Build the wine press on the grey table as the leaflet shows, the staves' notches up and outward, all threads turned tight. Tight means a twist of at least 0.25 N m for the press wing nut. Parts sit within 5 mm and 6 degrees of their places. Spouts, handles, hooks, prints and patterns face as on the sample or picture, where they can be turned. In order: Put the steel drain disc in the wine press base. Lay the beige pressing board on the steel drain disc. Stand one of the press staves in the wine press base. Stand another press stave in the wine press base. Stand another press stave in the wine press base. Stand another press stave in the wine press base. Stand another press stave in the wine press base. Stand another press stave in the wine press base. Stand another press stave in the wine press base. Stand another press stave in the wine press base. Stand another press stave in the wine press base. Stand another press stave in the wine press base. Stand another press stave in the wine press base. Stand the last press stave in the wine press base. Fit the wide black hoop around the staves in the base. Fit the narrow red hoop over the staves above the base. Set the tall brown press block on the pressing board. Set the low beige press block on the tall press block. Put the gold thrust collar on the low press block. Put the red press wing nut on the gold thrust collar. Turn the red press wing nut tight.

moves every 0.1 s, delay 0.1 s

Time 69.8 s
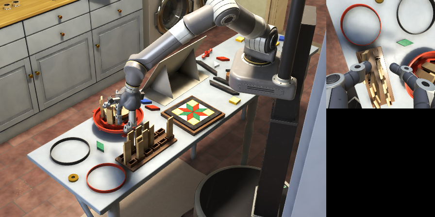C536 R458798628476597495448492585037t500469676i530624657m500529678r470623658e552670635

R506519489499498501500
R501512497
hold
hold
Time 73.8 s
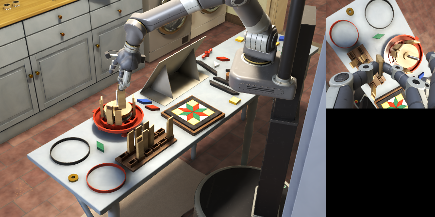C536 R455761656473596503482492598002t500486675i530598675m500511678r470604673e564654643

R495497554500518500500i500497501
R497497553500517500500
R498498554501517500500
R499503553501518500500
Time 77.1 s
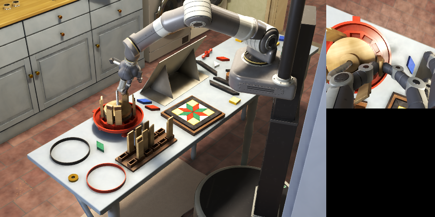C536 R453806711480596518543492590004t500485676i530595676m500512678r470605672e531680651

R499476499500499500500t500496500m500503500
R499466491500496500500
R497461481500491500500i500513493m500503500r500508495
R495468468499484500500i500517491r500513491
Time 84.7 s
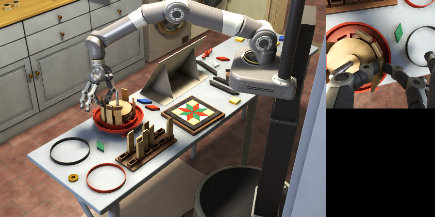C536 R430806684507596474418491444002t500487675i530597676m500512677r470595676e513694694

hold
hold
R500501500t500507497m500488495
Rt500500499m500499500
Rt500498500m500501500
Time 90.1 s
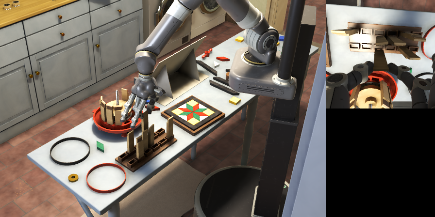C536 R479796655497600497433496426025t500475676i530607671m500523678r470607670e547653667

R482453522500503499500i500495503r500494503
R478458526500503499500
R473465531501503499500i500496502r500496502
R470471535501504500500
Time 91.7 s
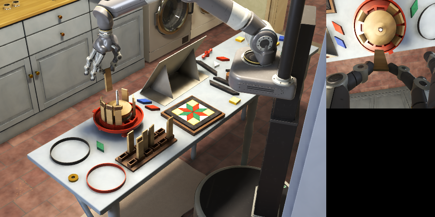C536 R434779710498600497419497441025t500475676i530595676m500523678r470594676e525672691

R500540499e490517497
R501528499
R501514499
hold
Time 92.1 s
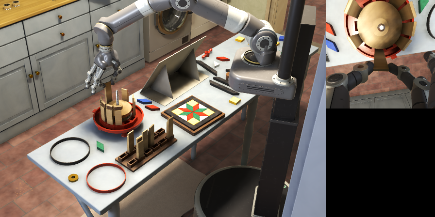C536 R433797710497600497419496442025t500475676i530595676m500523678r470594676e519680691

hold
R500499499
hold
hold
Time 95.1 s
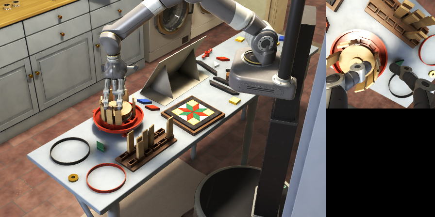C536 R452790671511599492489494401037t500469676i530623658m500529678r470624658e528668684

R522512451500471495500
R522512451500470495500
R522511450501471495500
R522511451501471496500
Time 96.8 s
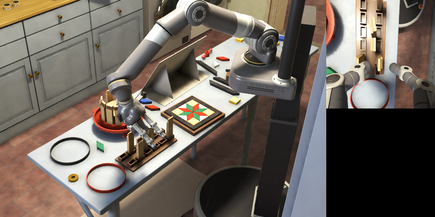C536 R473805627524596513572492431036t500469676i530624657m500528678r470625657e527681658

R500502500t500505500m500495500
R500508500t500505500m500496500
R500514500t500502499m500497499
R500516500t500507498i500496504m500489497r500496504
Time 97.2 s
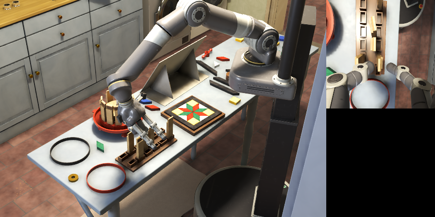C536 R473807627524596513572492431023t500475676i530624657m500522678r470625657e526682658

R500513500t500502499i500499500m500496499r500499500
R500507501t500507498i500496503m500490497r500496503
Rt500499501i500503498m500505502r500502498
R500500500m500505502
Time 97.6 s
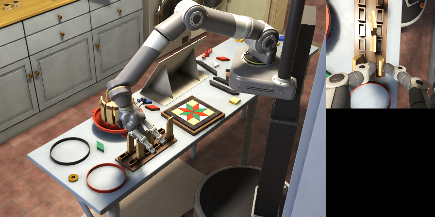C536 R473812627524596514572492431012t500480674i530621659m500515676r470622659e524686658

hold
hold
Rm500499500r500501499
Rt500504500m500495500
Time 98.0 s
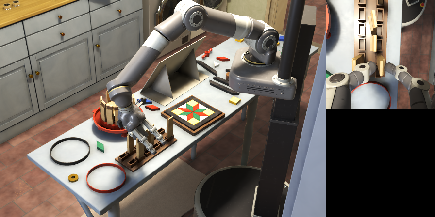C536 R473812627524596513572492431017t500479675i530624657m500519678r470624657e524686658

R501501500
Rm500495500
Rt500504500m500495500
Rt500504500m500495500
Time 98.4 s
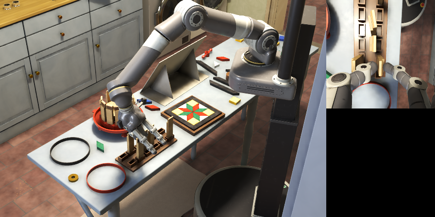C536 R473813627524596513572492431010t500482675i530624657m500515678r470625657e524686657

Rm500495500
Rt500502499m500495498r500500501
Rt500507497i500495504m500487494r500495505
Rt500512494i500493506m500479489r500493506
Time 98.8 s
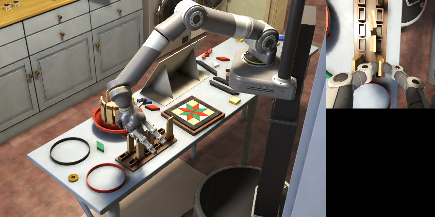C536 R473813627524596513572492431004t500484676i530624657m500511678r470625656e524686658

Rt500514494i500493506m500478489r500491508
Rt500514494i500492506r500492507
Ri500492506r500492506
Ri500492506r500492506
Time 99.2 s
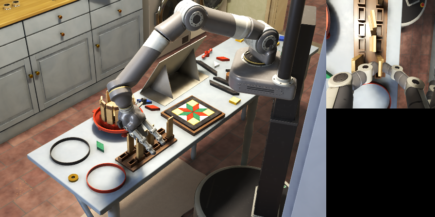C536 R473813627524596513572492431002t500485675i530615664m500510677r470616665e524686657

R500498501i500492505
R500489501i500492505
R500477500i500492505r500499500
R500464500i500492505
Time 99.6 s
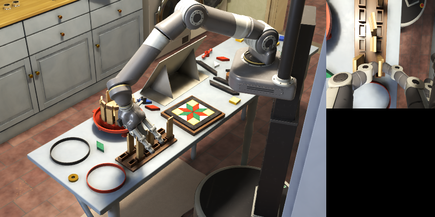C536 R473809627524596513572492431002t500485675i530606671m500510677r470608670e525684658

R500455500
R500451500r500496502
R500450501i500499500r500493504
R498453507500501499500
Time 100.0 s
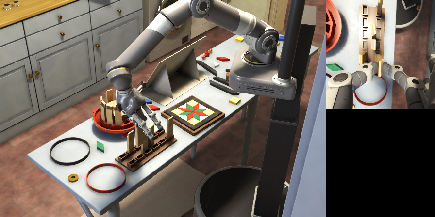C536 R473789627523596513572492431002t500485675i530599675m500510677r470605671e530674661

R495459517500502499500i500499500r500495503
R490477532500503500500i500497501r500496502
R486496543500505500500e498495515
R485506548501506499500i500497501
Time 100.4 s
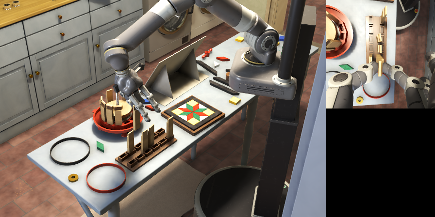C536 R470776637523597512569492428002t500485675i530597675m500510677r470599675e534666667

R485507547501505499500
R485509548500505500500
R485511548500505500500r500499500
R486516546500505500500
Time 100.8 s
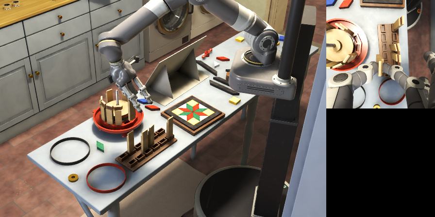C536 R463779659525596510563492423002t500485675i530595676m500510677r470598675e531667674

R487520542500505501500
R489527536501504501500r500498501
R492531528501503500500
R495529516500502500500
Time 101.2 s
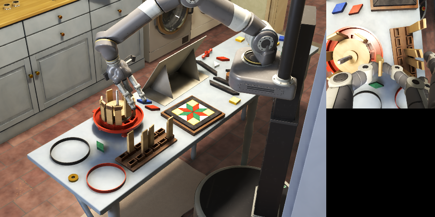C536 R458790676526596509558492419002t500485675i530595676m500510677r470596676e525672682

R498521506
R500510500
R501503499
hold
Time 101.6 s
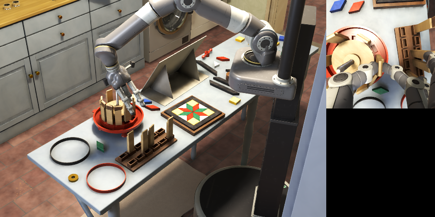C536 R457797678526596508557492418002t500485675i530595676m500510677r470595676e521678684

hold
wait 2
R498503501
R496507501
R497510501
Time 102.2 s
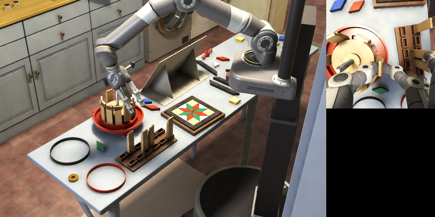C536 R457798679526596508557492418002t500485675i530595676m500510677r470595676e521678684

R499512500
R501514500
R500515500
R500511500
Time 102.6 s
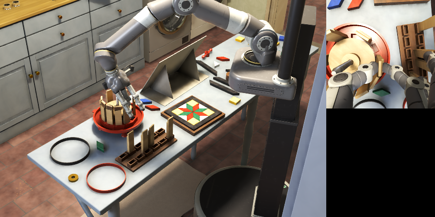C536 R456803679526596508557492418002t500485675i530595676m500510677r470595676e519681684

hold
hold
hold
Rt500510496m500484493
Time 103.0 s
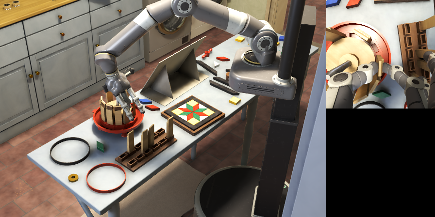C536 R456806679526596508557492418002t500485675i530595676m500510677r470595676e518683684

Rt500504499m500494498
Rt500499500m500501500
R500498500t500498500m500502500
R500488500t500497500m500503500
R502477499t500497500
R511472490500497500500
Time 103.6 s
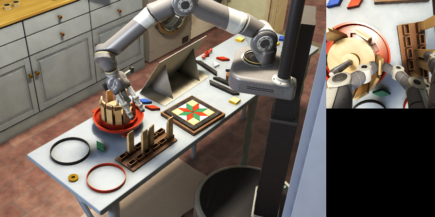C536 R456802679526596508557492418008t500482675i530595676m500513678r470595676e519682684

R520474479500492500500t500499500i500514492m500504500r500514492e518473487
R528487469500489500500i500520489r500520488
R534502463500488499500t500499500i500520488r500521487
R536510463500487499500i500517488r500515489
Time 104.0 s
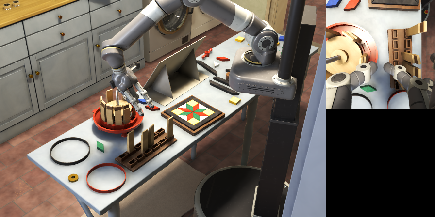C536 R466795668524596511567492426013t500481675i530609668m500517678r470609669e526671680

R536510462500486500500i500511491r500511492
R535511463500487500500i500508494r500508494
R532513466500489500500r500505496
R522516478500492499500i500502498
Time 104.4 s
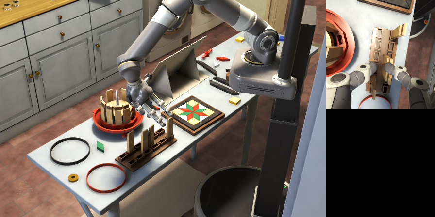C536 R481800652521596516580492441014t500480675i530624658m500518678r470624658e532666672

R512515488500496499500
R504510496r500502498
Ri500505496
Ri500505496
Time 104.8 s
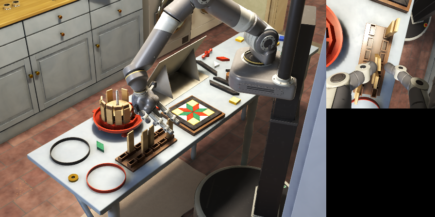C536 R486805647521596518583492445014t500480675i530620661m500518678r470622659e532667668

hold
Ri500502498
R500501500500499500500
R500508500
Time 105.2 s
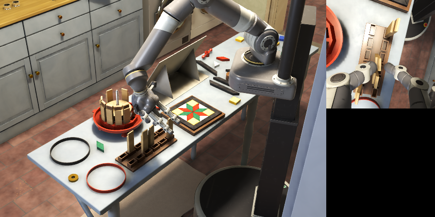C536 R486805647521596517583492445014t500480675i530624657m500518678r470622659e532667668

R500515500
R500517500e495509494
R500514500
R500508500
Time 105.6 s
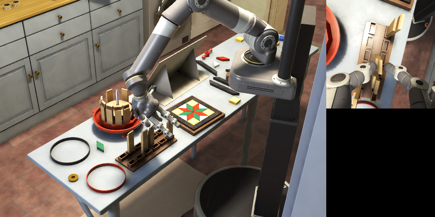C536 R486811647521596518584492446014t500480675i530625657m500518678r470622659e530671667

hold
hold
hold
Rt500503500m500496500r500502498
R500501500t500504500m500495500
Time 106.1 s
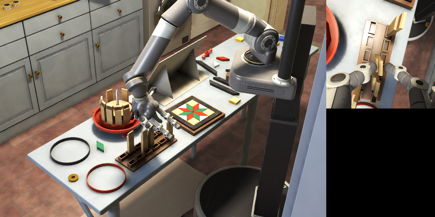C536 R486812647521596518584492446014t500480675i530625657m500518678r470622659e529672666

Rm500495500
Rt500504501m500495500r500503497
Rt500504501m500495500
Rt500499500m500499499
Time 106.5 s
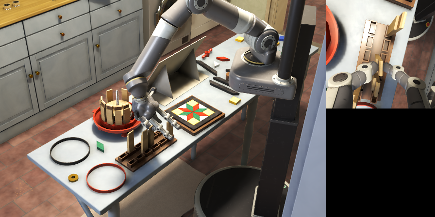C536 R486813647521596518584492446006t500484676i530625657m500513679r470621660e529672666

R500498500t500505497i500497502m500490495r500502498
R501488500t500510495i500493506m500482491r500498501
R500475501t500515493i500493506m500478489r500494505
R498462504500501500500i500492506r500493505
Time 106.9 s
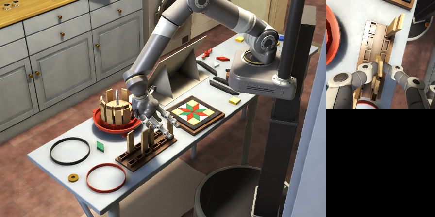C536 R486807647521596517584492446002t500485675i530619661m500510677r470616664e531668667

R496453508500503500500i500492506r500494504
R491451515500506500500i500492506m500479490r500496503
R486455522500509499500i500492505r500499501
R481461530500512499500i500492505
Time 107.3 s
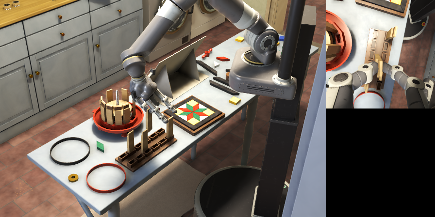C536 R483789652521596516580492441002t500485675i530611667m500510677r470607671e537660672

R477467535500513499500i500492505
R476473539501515499500i500492505
R474478542501516500500i500492504e495503513
R473482543500517500500
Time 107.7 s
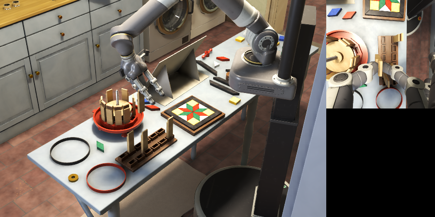C536 R473775668525596511566492425002t500485675i530602673m500510677r470608670e538657680

R473484543500517500500
R472485544500517500500i500497501r500499500
R472485544500517500500
R473485544501517500500
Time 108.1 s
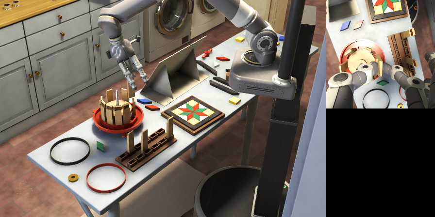C536 R461767687527596504544491410002t500485675i530596676m500510677r470607671e534661687

R473485544501517500500r500495503
R472486544500517500500r500493504
R473491543500516500500
R480511533500513500500
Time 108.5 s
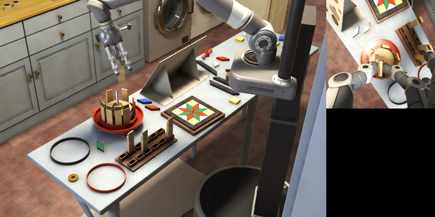C536 R448761706527596497519491402002t500485675i530595676m500510677r470602673e526669696

R487534521500508500500
R494548509500504500500r500498501
R498552502
R500552499
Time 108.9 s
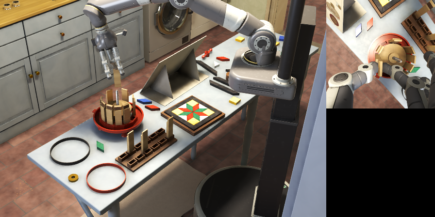C536 R443776714528596493507491401002t500485675i530595676m500510677r470600675e519682703

R501549499e492517497
R501539499e494514497
R500526499
R500513500
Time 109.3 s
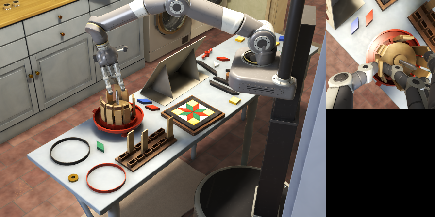C536 R444795714528596494508491401002t500485675i530595676m500510677r470599675e515691703

hold
hold
hold
R499502498501500502500
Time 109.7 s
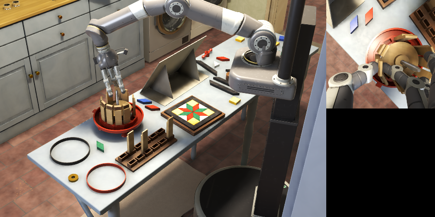C536 R444797714527596494508491401002t500485675i530595676m500510677r470599675e514692703

R498504496502499502500
R499505496
R500507498501500501500
R500510500
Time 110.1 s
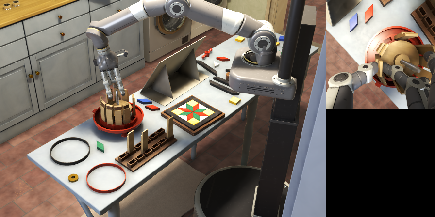C536 R443799712525597496509493401002t500485675i530595676m500510677r470599675e514692702

R500511500
R500513500
R500513500
R500508500t500514494m500480491r500498500
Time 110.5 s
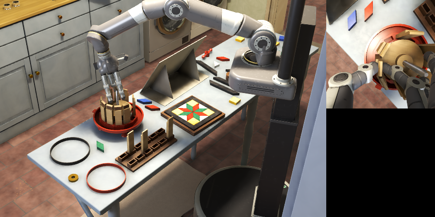C536 R443805712525597496509494401002t500485675i530595676m500510677r470599675e514694702

hold
hold
Rt500511495m500485493r500498501
R500500501t500504499m500495498r500500501
Rt500499500m500501500r500501500
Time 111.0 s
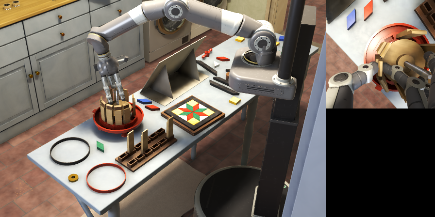C536 R443806712525597496508494401002t500485675i530595676m500511677r470596675e513695702

R500498500t500498500m500502500
R500489499t500496500m500503500
R501477498
R504465493500498500500
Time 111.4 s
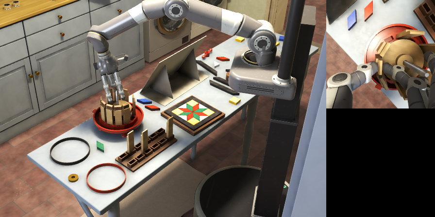C536 R443803712525597496508494401008t500482675i530595676m500514678r470597675e514694702

R508460485500495499500t500499500i500513493m500503500r500512493
R513467472500492499500i500517491r500517490
R518479461500489499500i500517490m500503500r500519488
R522491456500488499500t500499500i500516489r500515489
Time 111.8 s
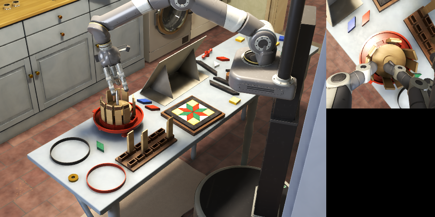C536 R447788703525597498518493402012t500481675i530608669m500516678r470610668e519682698

R522499454500487499500i500513490r500511491
R522506454500487499500i500510492r500507494
R521510455500487499500i500506495r500504496e508490476
R522512455499487499500r500502498e507493476
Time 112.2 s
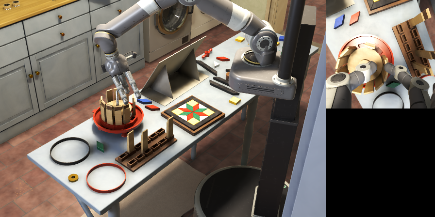C536 R457789683526597503537493407014t500480675i530622659m500518678r470623658e524673688

R522512455499487500500r500502499
R522512455500488500500
R521511455500488499500
R521511455500487499500
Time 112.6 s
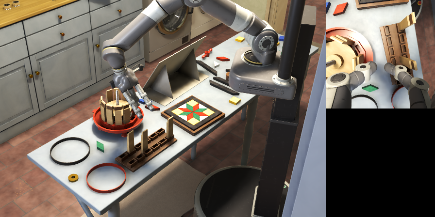C536 R467794663525596508554493416015t500480675i530624657m500518678r470625656e527670678

R522512456500487500500
R521513458499488500500
R519514461499489499500
R512516473500493500500
